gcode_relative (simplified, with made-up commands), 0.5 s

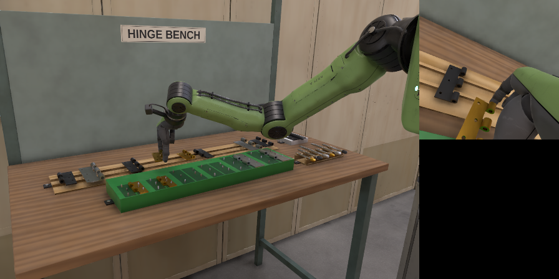R 509 -548 84, 9 -2 -100, -6 -100 1, 45, tips 14 6 124, 15 89 126, 6 44 63, -10 42 56. Base. Camera 719 417 431, -34 -89 -29, -94 35 2

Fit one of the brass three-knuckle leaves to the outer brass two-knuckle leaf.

G91 G1 X1.6 Y1.1 Z0.5 A-0.1 B0.1 C0.4 S29.7
M100 (base) 3.1 0.3 11.1
